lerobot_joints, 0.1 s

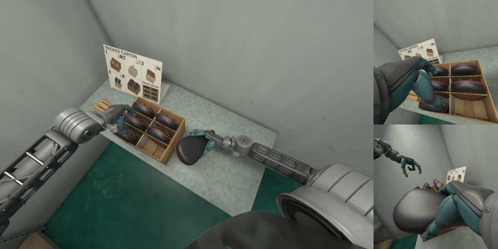R joints -38 39 -9 118 131 -22 -53, 327 -146 224, 12 88 -46, 96 2 29, 96, tips 14 -15 122, 21 110 122, 3 100 126, -13 102 121. L joints 75 44 -83 109 65 -59 41, 520 63 363, -14 -10 -99, -86 51 7, 74, tips 15 -3 124, 24 -91 126, 6 -91 125, -10 -40 66. Torso joints 456. Base. Head -30 68. Camera 209 -29 895, 32 -19 -93, -50 -86 0
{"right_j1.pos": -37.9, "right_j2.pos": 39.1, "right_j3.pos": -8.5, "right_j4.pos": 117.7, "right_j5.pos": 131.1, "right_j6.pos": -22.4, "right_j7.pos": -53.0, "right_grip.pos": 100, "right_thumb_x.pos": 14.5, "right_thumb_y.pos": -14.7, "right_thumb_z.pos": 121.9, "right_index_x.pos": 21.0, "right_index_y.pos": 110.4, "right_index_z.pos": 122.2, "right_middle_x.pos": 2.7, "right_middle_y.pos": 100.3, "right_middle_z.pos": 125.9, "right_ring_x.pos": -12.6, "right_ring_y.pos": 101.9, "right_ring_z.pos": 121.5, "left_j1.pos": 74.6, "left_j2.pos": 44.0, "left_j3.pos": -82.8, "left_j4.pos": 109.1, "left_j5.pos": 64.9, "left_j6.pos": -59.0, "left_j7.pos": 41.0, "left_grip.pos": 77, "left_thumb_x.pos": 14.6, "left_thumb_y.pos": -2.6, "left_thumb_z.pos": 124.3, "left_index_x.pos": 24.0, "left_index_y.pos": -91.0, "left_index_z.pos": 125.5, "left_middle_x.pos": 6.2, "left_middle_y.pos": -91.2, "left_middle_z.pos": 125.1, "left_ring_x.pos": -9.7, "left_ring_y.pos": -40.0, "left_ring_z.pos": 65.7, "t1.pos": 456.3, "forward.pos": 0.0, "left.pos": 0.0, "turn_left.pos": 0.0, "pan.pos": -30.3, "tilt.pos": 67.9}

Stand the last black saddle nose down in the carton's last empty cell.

{"right_j1.pos": -41.2, "right_j2.pos": 31.0, "right_j3.pos": -3.6, "right_j4.pos": 119.4, "right_j5.pos": 134.2, "right_j6.pos": -23.2, "right_j7.pos": -54.9, "right_grip.pos": 94, "right_thumb_x.pos": 19.2, "right_thumb_y.pos": 33.1, "right_thumb_z.pos": 125.9, "right_index_x.pos": 18.9, "right_index_y.pos": 82.5, "right_index_z.pos": 128.3, "right_middle_x.pos": 4.0, "right_middle_y.pos": 93.7, "right_middle_z.pos": 126.0, "right_ring_x.pos": -12.6, "right_ring_y.pos": 102.0, "right_ring_z.pos": 121.4, "left_j1.pos": 75.8, "left_j2.pos": 40.5, "left_j3.pos": -81.7, "left_j4.pos": 110.6, "left_j5.pos": 63.0, "left_j6.pos": -66.0, "left_j7.pos": 54.9, "left_grip.pos": 77, "left_thumb_x.pos": 14.8, "left_thumb_y.pos": -2.0, "left_thumb_z.pos": 124.3, "left_index_x.pos": 24.0, "left_index_y.pos": -91.2, "left_index_z.pos": 125.5, "left_middle_x.pos": 6.2, "left_middle_y.pos": -91.3, "left_middle_z.pos": 125.1, "left_ring_x.pos": -9.9, "left_ring_y.pos": -39.8, "left_ring_z.pos": 65.0, "t1.pos": 456.4, "forward.pos": 0.1, "left.pos": 0.2, "turn_left.pos": 0.0, "pan.pos": -30.4, "tilt.pos": 67.9}
